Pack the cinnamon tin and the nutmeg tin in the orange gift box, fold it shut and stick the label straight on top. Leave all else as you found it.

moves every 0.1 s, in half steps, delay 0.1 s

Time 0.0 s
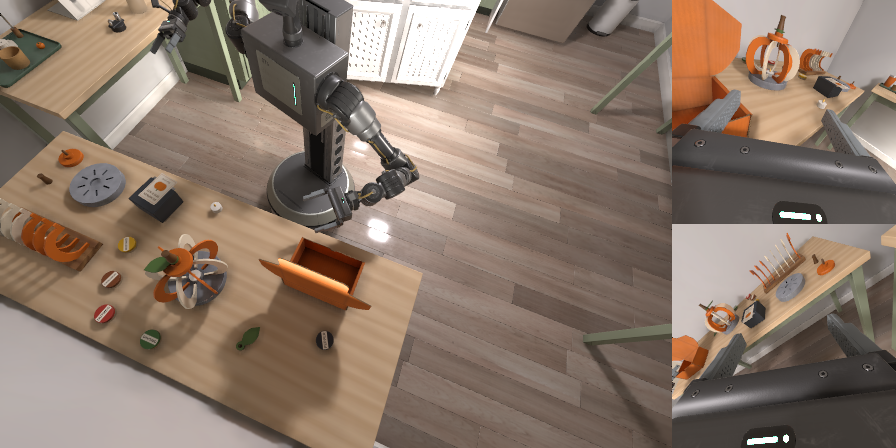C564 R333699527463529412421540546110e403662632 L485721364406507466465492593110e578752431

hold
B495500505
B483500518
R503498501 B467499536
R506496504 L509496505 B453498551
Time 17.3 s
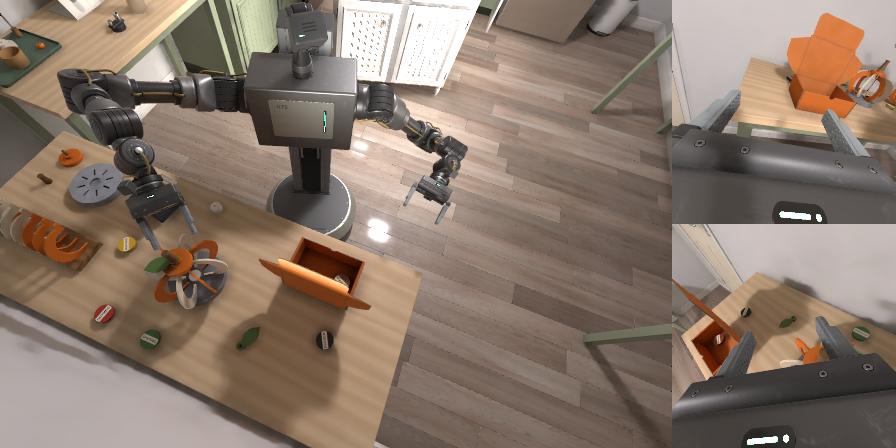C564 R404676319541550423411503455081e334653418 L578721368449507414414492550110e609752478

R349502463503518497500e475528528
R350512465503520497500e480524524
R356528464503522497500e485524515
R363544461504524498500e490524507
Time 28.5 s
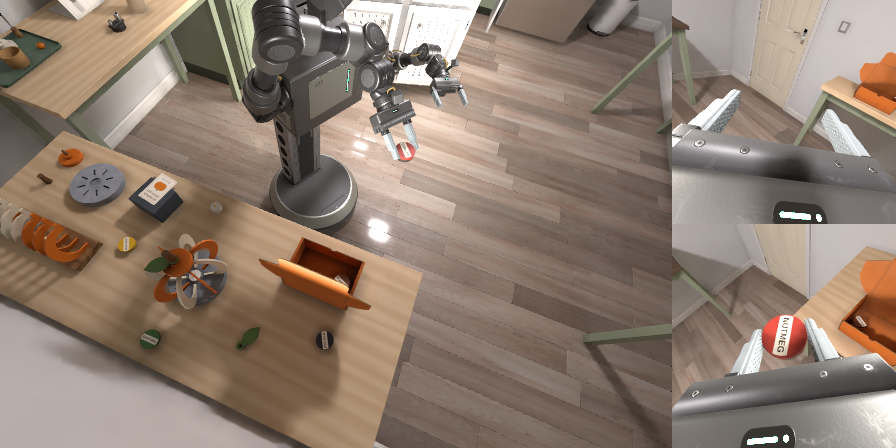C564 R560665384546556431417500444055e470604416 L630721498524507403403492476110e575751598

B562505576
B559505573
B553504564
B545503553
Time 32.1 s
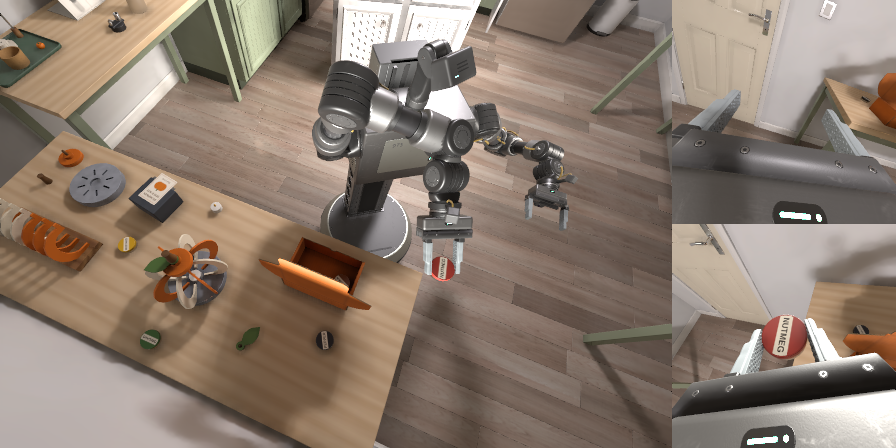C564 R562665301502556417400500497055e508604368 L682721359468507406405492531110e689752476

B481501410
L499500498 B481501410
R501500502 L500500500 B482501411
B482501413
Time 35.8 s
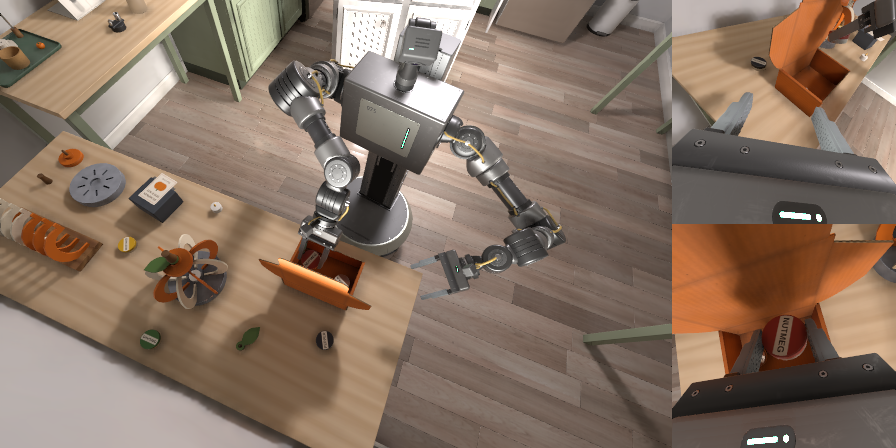C564 R489715320474579444409499541055e477635407 L564711306413546483479496598080e671712348

R514572472510492493500 L426476469504518468500
R507556486 L423476468502518464500e372406420
R501532497 L424476470501518458500e382366438
Re500508496 L429478472499516457500e393342459
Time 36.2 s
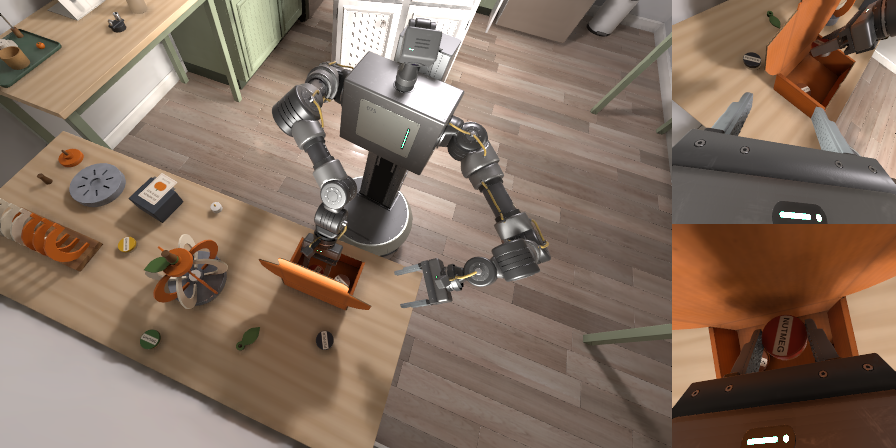C564 R491729314479583448407500537055e478645401 L549708300423564494490497599080e647701331

L437488475498514460500e398356477
L443506479497510468500e411394491
L457520486498506481500e437442497
L470524491500502491500e467476499
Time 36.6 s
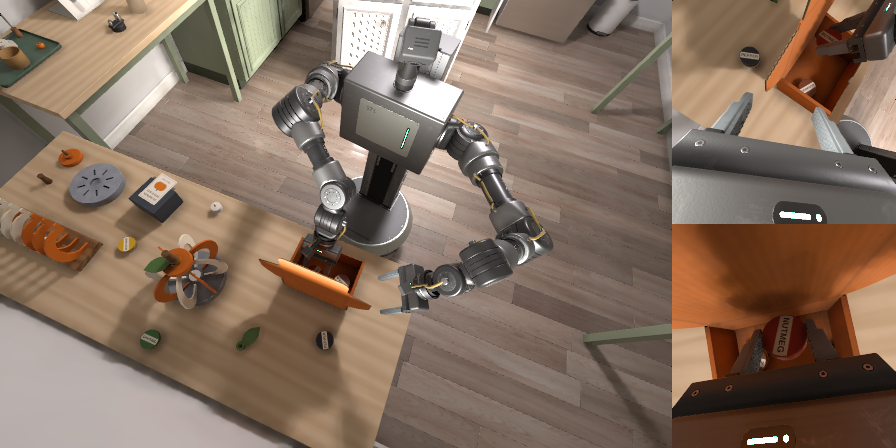C564 R491729315479583448407500537055e478646400 L537707296441581500499499600080e627675325

R502498499 L486516497
L496508500
hold
hold
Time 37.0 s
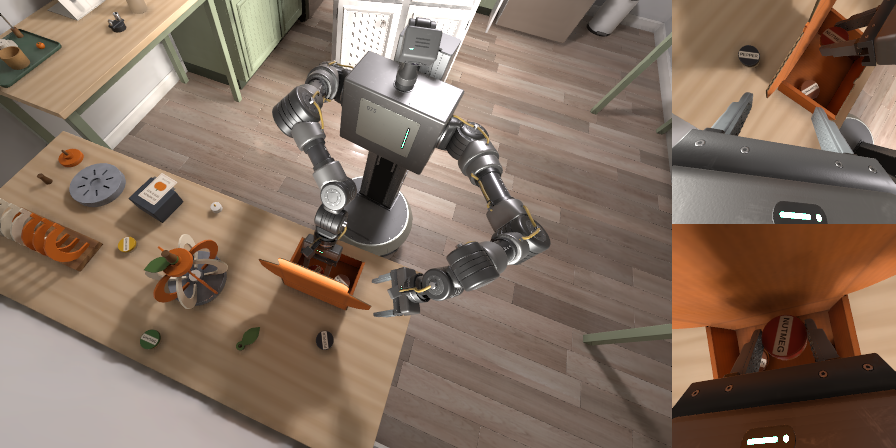C564 R491729314479583448407500537055e478646400 L534710295443582501499498600080e622672325

hold
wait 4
R498514501
R498534501e487528490
R498560501e475556483
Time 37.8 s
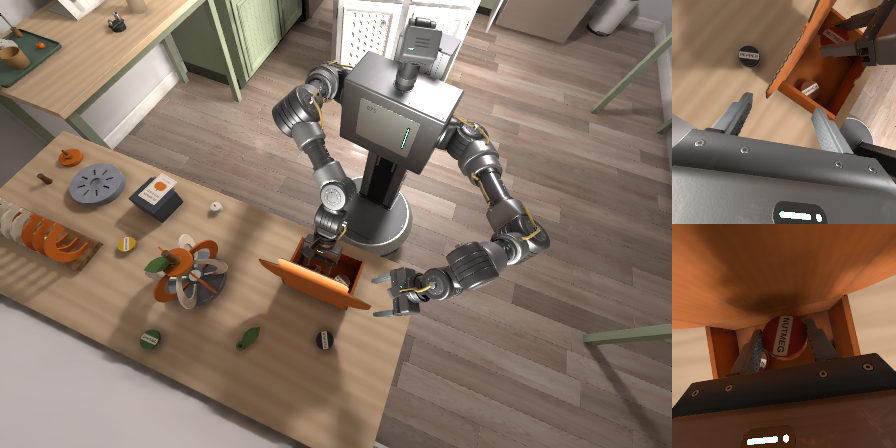C564 R491730314479583448407500537055e478647400 L534710295443582501499498600080e623672325

R498574501e472572480
R498580501e479572481
R500574500e491558484
R502558499
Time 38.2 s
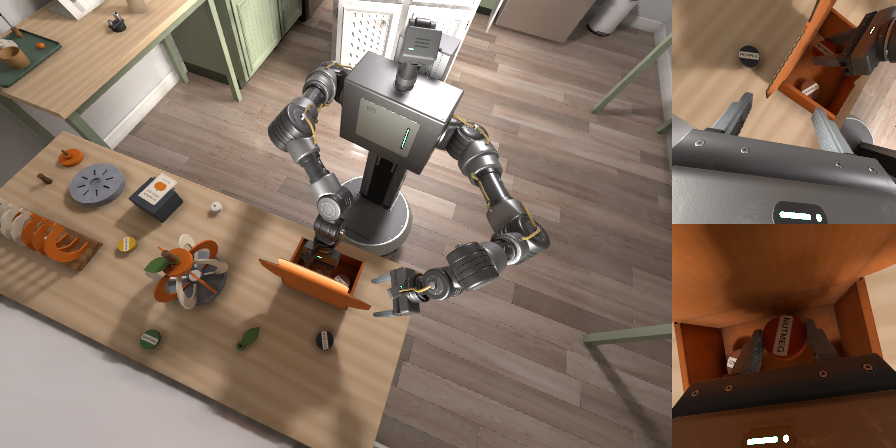C564 R491743315479583448407500537055e474659396 L534710295443582501499498600080e623672325

R503542501e494536492
R500524500e489530496
R499518503502500499513e488524498
hold
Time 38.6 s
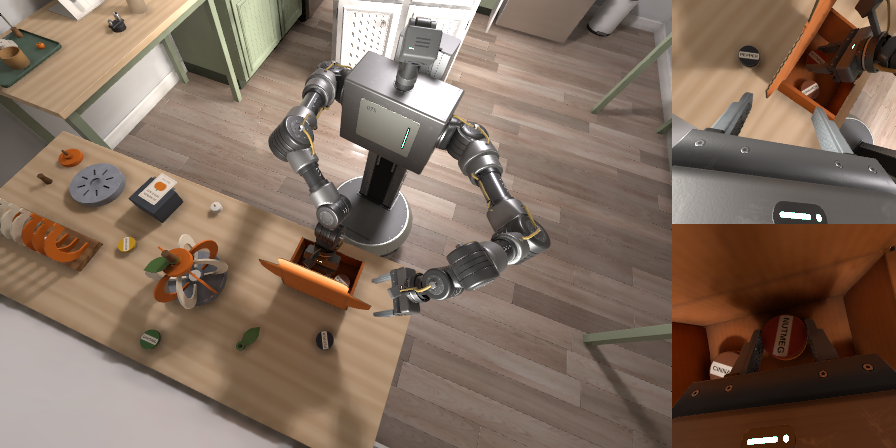C564 R491751314479582447407500537055e473666395 L535710295443582501499499600080e623672325

hold
hold
hold
hold
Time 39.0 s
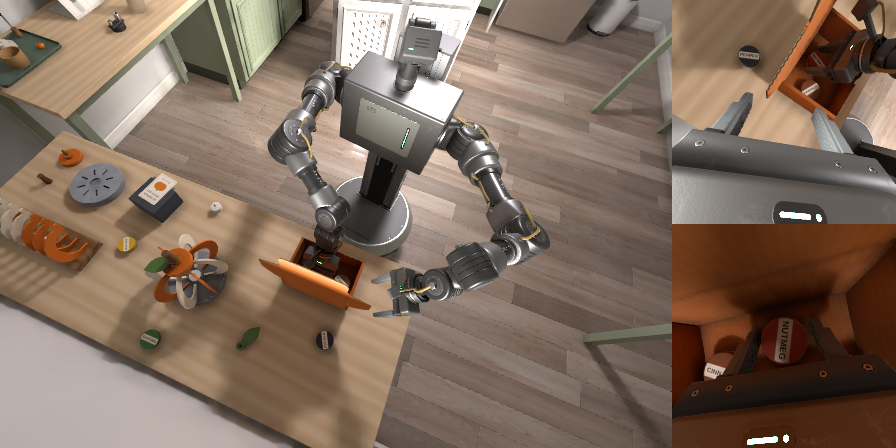C564 R491753314479583448407500537068e472668394 L534710295443582501499498600080e623672325

hold
R500490500
R500478500
R500450500
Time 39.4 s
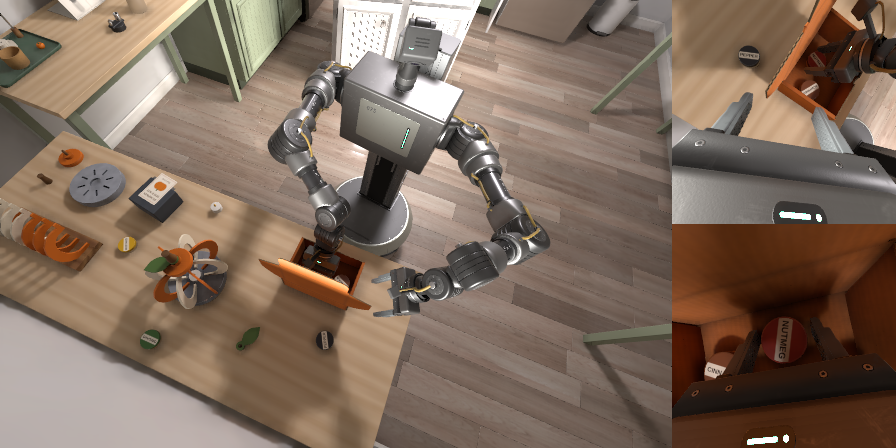C564 R491753314479583448407500537068e472668394 L534710295443582501499498600080e623672325

R497426503500498500500
R486408513499484498500
R473408527501468497500
R453410542501452497500
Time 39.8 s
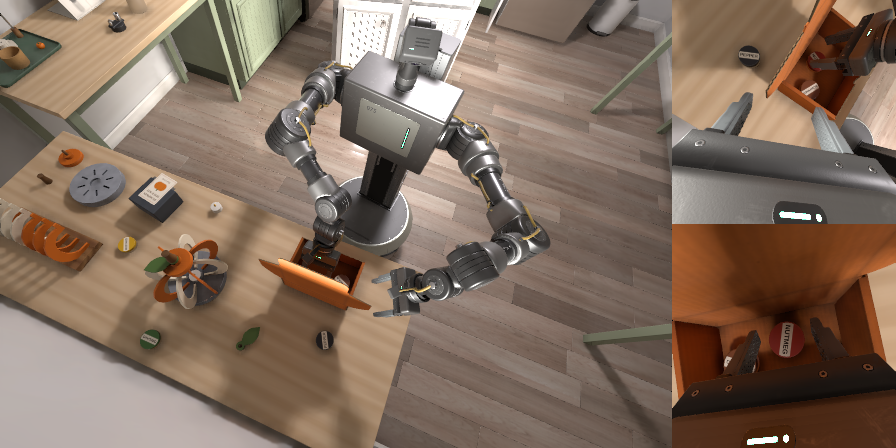C564 R490741315481583448406500534068e470659397 L535710295443582501499498600080e623672325

R438418553503440497512
R422424558500434496500
R413426555500434496500e386468608
R407430547498436496500e411476595
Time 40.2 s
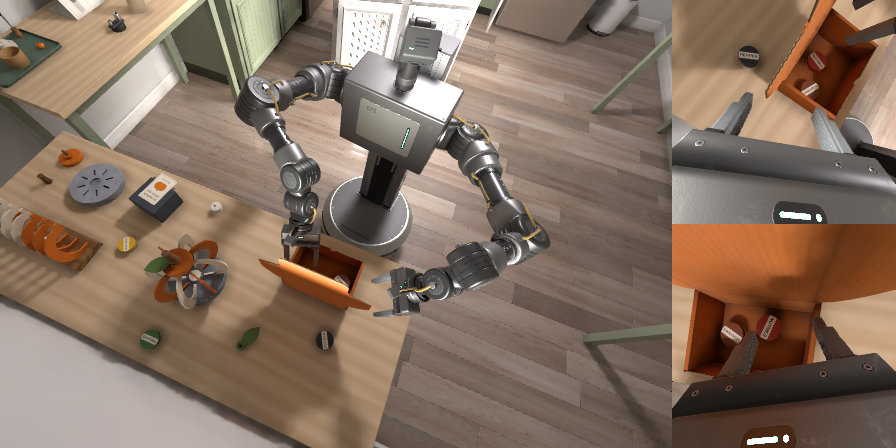C564 R479724324502584445400502498080e447649414 L534710295443582501499498600080e623672325

R403430533499436498500
R409438516497436499500
R421450499497434499500
R445472483496440502500
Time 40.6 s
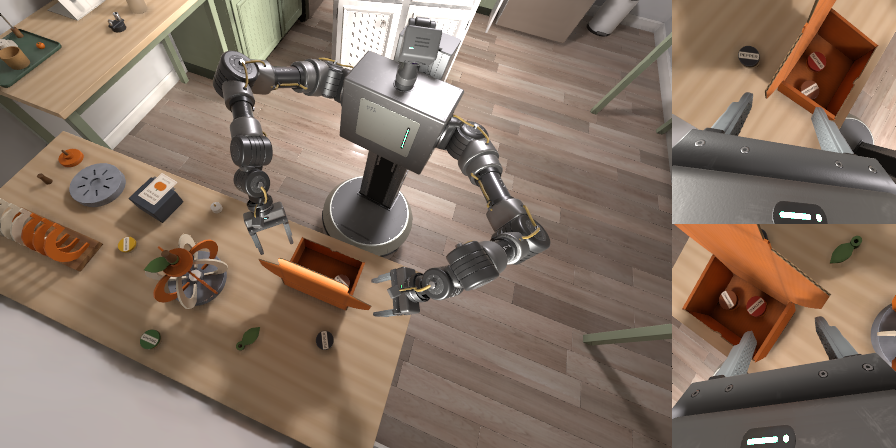C564 R461711332526583451410503457080e434645429 L534710295443582501499499600080e623672325

R467494475496448502500
R494514476496468502500
R505522482498486501500
R508516492
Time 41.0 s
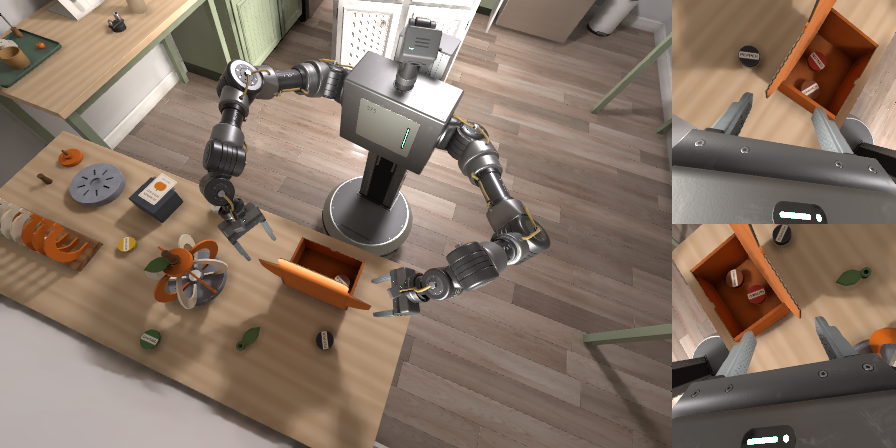C564 R453708328541582460430501429080e438647423 L534710295443582501499498600080e623672325

hold
R500500500500500500500
R500500500
hold
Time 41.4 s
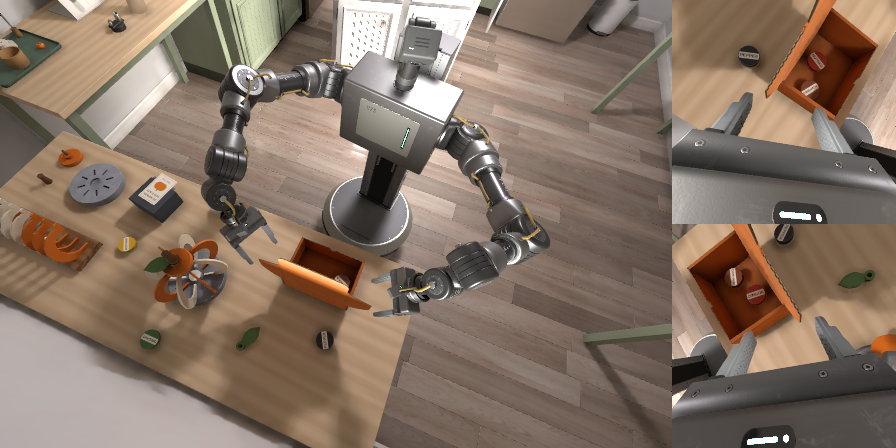C564 R454710327542582461431501428080e439649421 L534710295443582501499498600080e623672325

R502504499 L498502501
R506508498 L494508501497500499500
R508516494 L487516501e498498501
R513524490 L480526500498502501500e498496501
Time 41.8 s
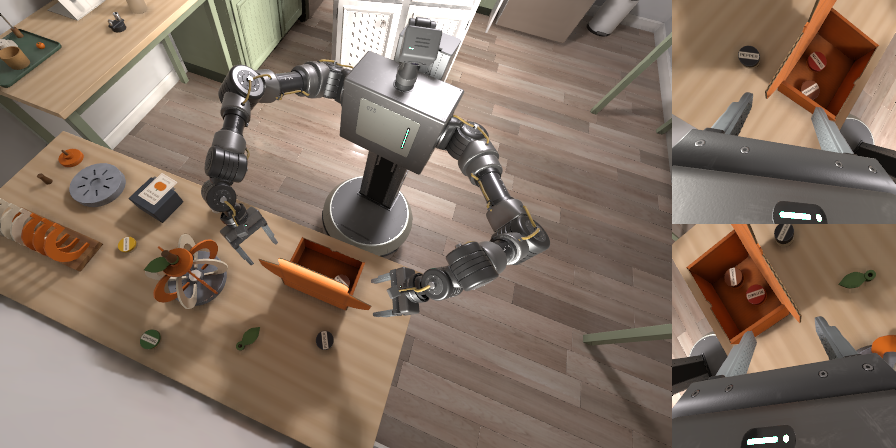C564 R454711326542582461431501428080e439649421 L534711295443582500499499600080e622672325

R516530487 L478530499e498496501
R518528486498500501500 L478530499e493500499
R514526487 L483524501
R508516492 L488516503
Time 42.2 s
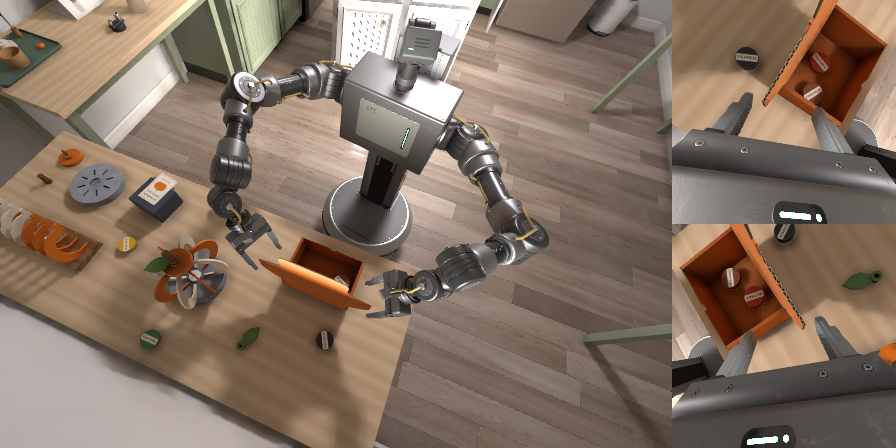C564 R457716324542582461431500428080e440652418 L530716295443582500500500600080e621672325

R503508497 L494508501
hold
hold
R501500502
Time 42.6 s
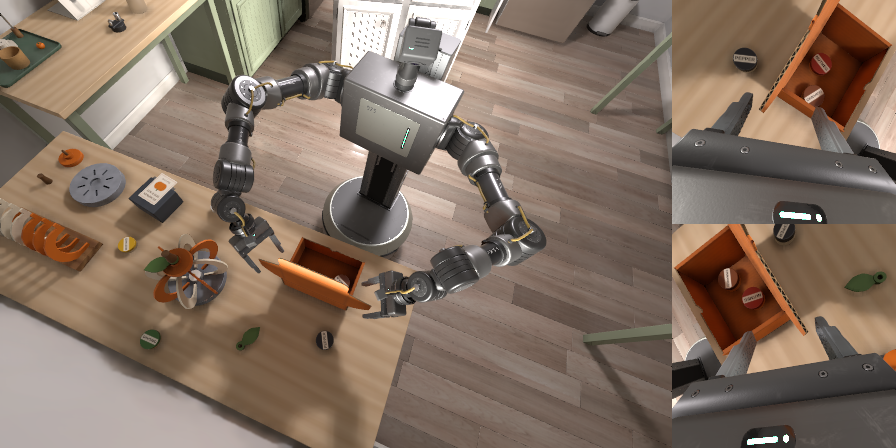C564 R458718323541582460431500428080e440654417 L528718295442582500500500600080e620673325

R501500502500500500460 L501500502500500500460
R500500500500500500460 L501500502500500500460
R500500500500500500460 L500500500500500500460
R500500500500500500460 L500500500500500500460
R500500500500500500460 L500500500500500500460
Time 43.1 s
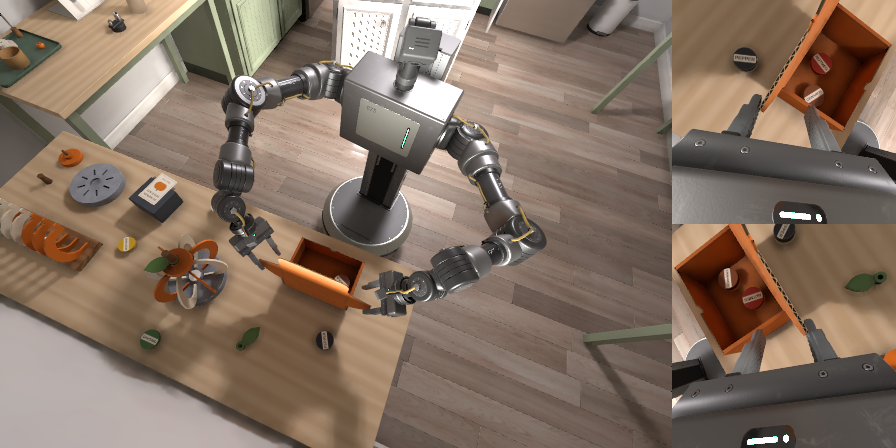C564 R459718323541582460431500428046e440654417 L528718295442582500500500600052e621673325

R500500500500500500461 L500500500500500500460
L500500500500500500470
hold
hold
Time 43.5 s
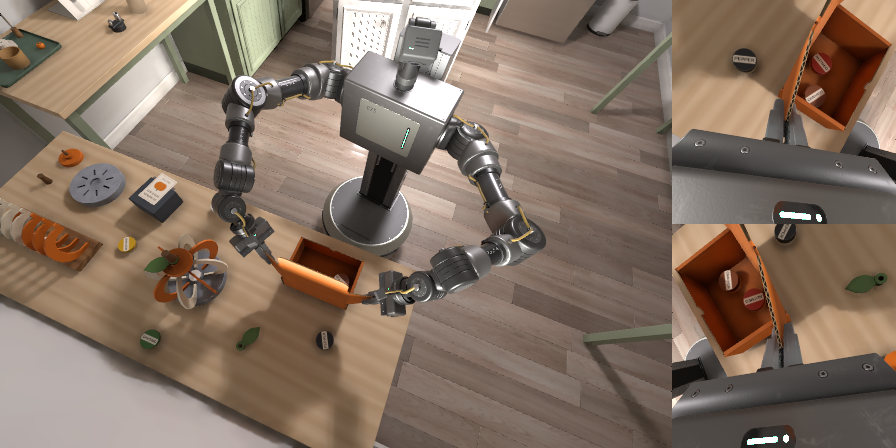C564 R459718323542582461431500427003e440654417 L528718295442582500500500600003e620673325

hold
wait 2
R497502503500508500500 L503500503500492500500
R501502506500518500500 L502500506500482500500
R507502512500532500500 L501500513498468501500
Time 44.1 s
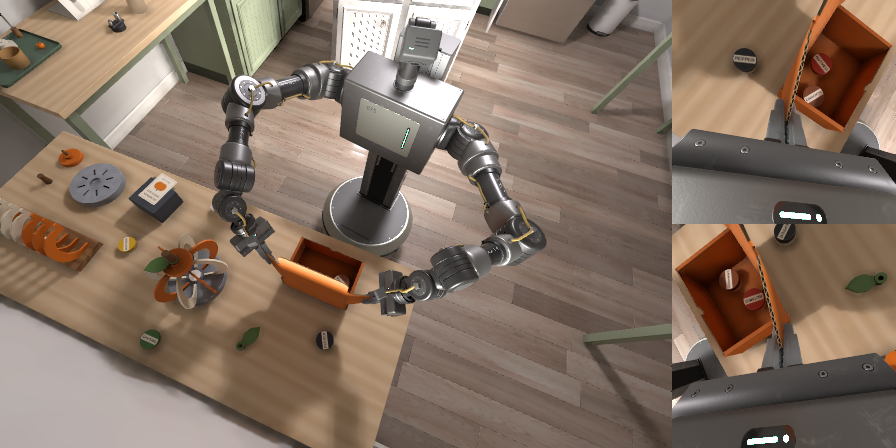C564 R459718323541582460430500429002e440654417 L528718295442582499498500600002e621673325

R512504517498544501500 L500502520498456501500
R517504519496554500500 L498504525496446502500
R521506519494558501500 L495504528494444502500
R525508517491562500500 L491506530493440505500e478482501
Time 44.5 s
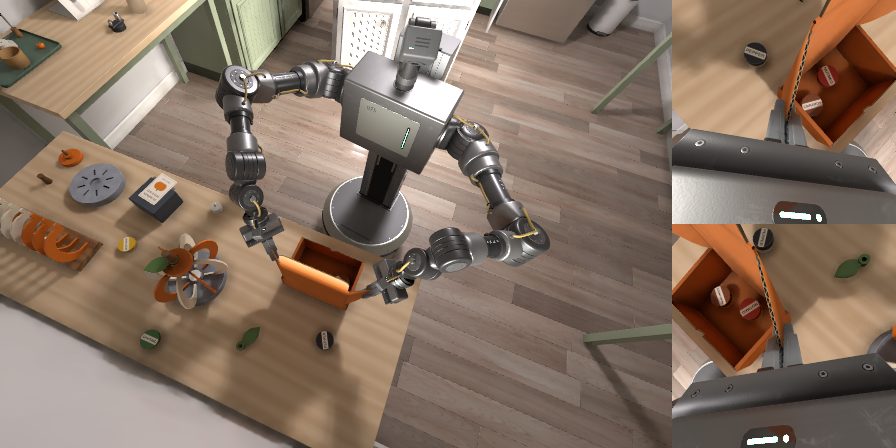C564 R462719326526581447412498452002e434652424 L528719299444580480469502595002e624675325

R528510519489564500500e508484503 L488508532492436506500e460452504
R531512517487564499500e526482484 L486510532491434508500e438426507
R532514512484564498500 L484512533490436511500e409414516
R532514508486562497500 L481512528492440512500e387408527
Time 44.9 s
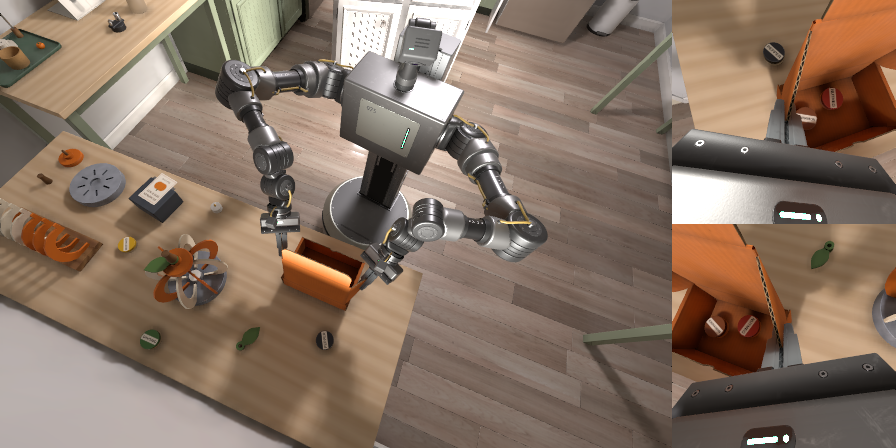C564 R468720329500575434400495494002e435649425 L525720306454575452432505573002e618668325

R530514504487558495500 L480512524492444512500e374418535
R527514501487548495500 L482512519492452512500e379432542
R520516502486536497500 L487512516490462511500e392450542
R515518504483518501500 L493516514487478510500e417466536
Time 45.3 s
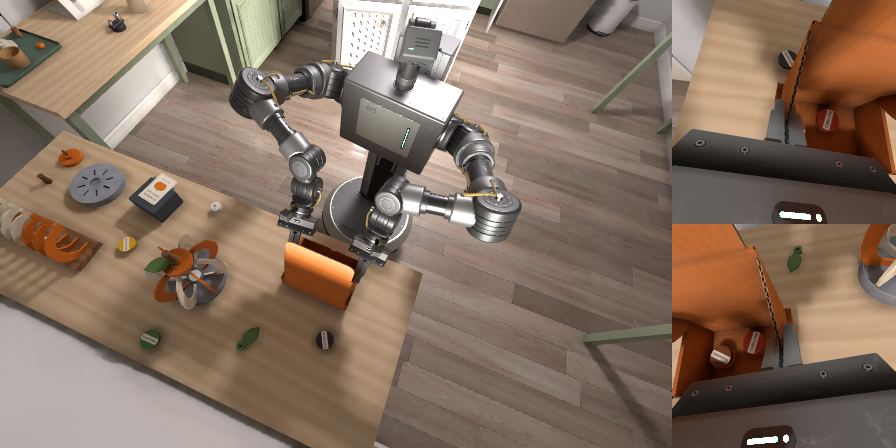C564 R473721330476567429405498531002e447647415 L522722310468566432410501544002e596652332

R510520509479506507500 L499518513480492509500e429474533
R507524510476500510500 L503522512475500509500e425482537
R505526511474498511500 L504524514474502509500e410492543
R504524509478498510500 L503522512477502508500e409496546
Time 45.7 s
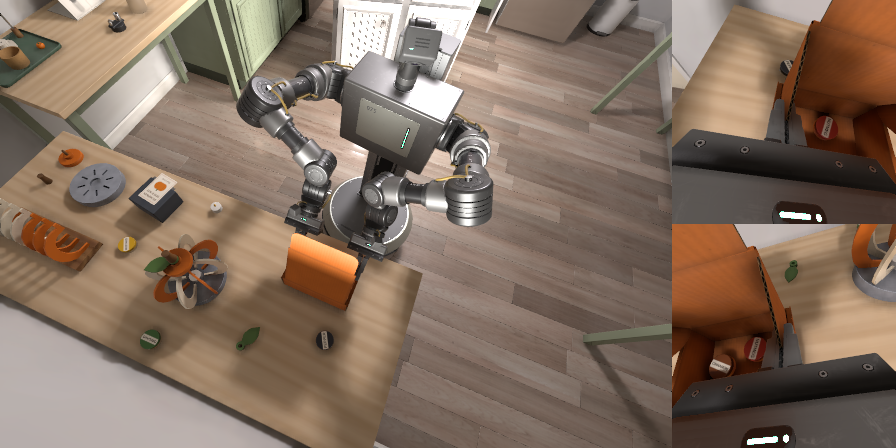C564 R475725331469553421407499537002e452649410 L523725312468553421408500538002e580646339

R503518507485498506500 L501516508485500505500e425496543
R503512503 L499510503494500501500e458494529
R503508501 Le487496510
hold
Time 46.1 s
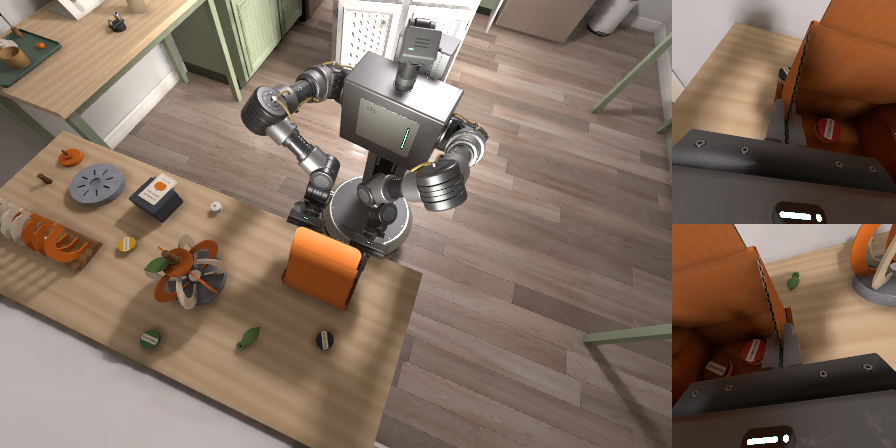C564 R475727332467543416407499536002e455653407 L523727313465543417408501539002e565646347

L498504501502500499500
hold
hold
L498504501502500499540
L498504501502500499540
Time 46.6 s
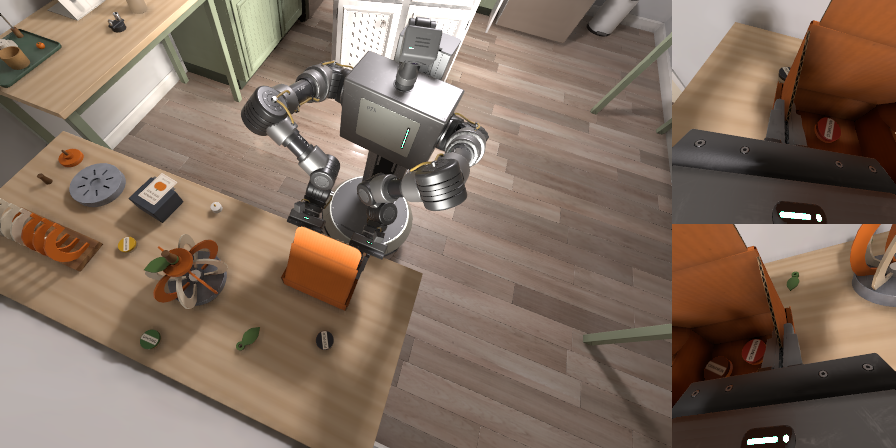C564 R475727333467543416407499536002e455653406 L523727313465543417408501539002e565645347

L498504501502500499540
L500502500502500499540
L500500500502500499540
hold
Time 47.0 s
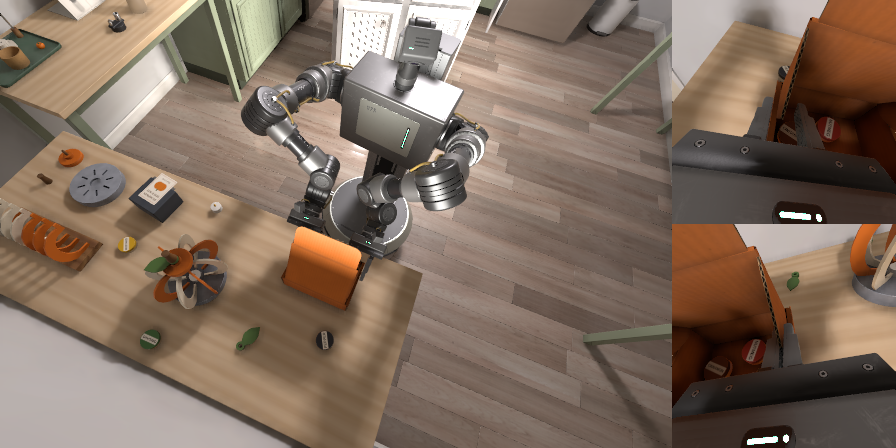C564 R475727333467543416407499536002e455653406 L523727313466543417408501539038e565646347

hold
hold
L501498502500502500500
L503492507502506499500e514482503
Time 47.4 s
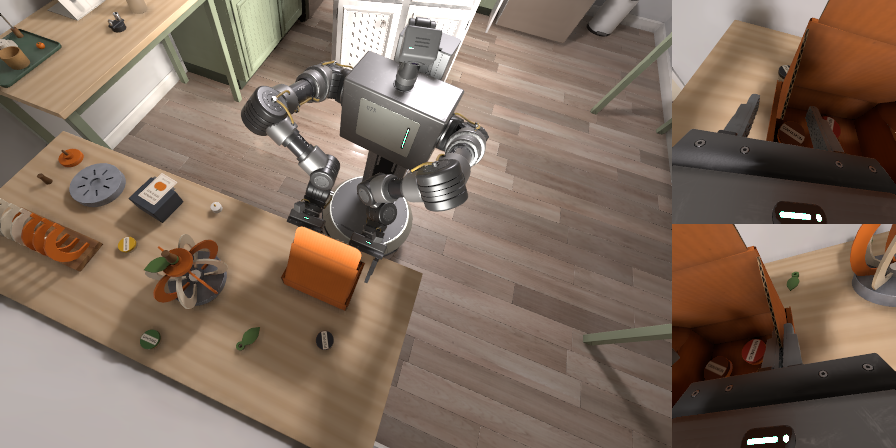C564 R475727333467543416407499536002e455653406 L523727314466544417408501539063e566645347

L509484516505514496500e538462501
L515472529508524494500e575448492
L520462537512532493500e624450470
L525452543514538492500e674474449
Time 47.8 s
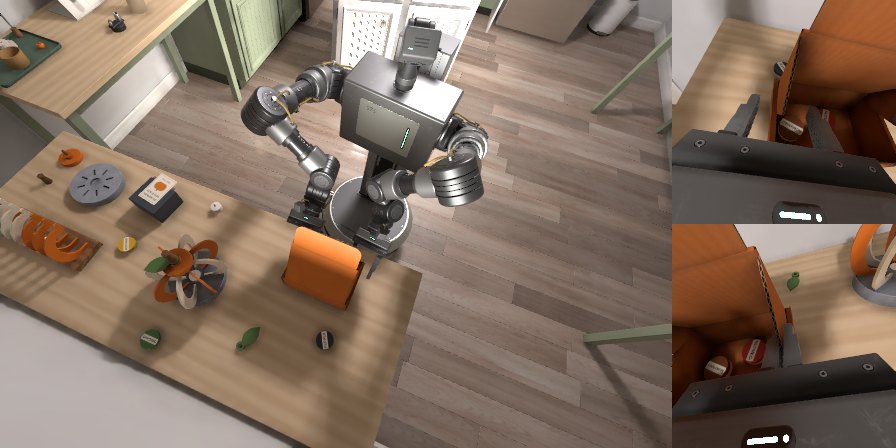C564 R475727333467543416407499536002e455653407 L525724318458548423413502549063e572639347

L523440538514540487500
L517424525514540483500
L505410511516542478500
L496398500518546477500
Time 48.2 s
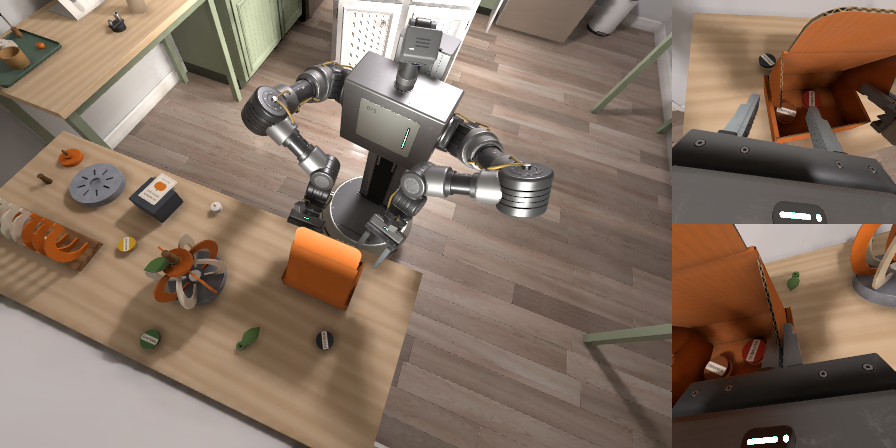C564 R475727332467543416407499536002e455653407 L529711324446559440428504569063e605635339

L483396490520550480500e609498514
L468400481520554485500
L454410474519558489500
L443424468518562492500
